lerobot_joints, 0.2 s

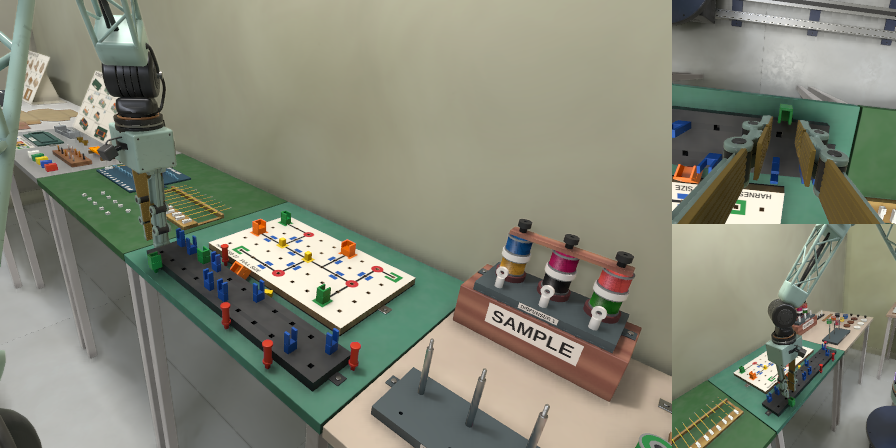R joints -54 36 107 -1 36 56, 472 593 82, 2 0 -100, 3 100 0, 32. Torso joints 57. Base. Camera 103 -249 530, 69 58 -43, 67 -74 7
{"j1.pos": -53.6, "j2.pos": 35.6, "j3.pos": 107.3, "j4.pos": -1.3, "j5.pos": 36.4, "j6.pos": 56.1, "grip.pos": 18, "t1.pos": 57.5, "forward.pos": 0.0, "left.pos": 0.0, "turn_left.pos": 0.0}

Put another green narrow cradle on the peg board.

{"j1.pos": -53.9, "j2.pos": 35.6, "j3.pos": 107.6, "j4.pos": 0.1, "j5.pos": 36.7, "j6.pos": 55.3, "grip.pos": 18, "t1.pos": 57.5, "forward.pos": -0.1, "left.pos": 0.2, "turn_left.pos": 0.0}
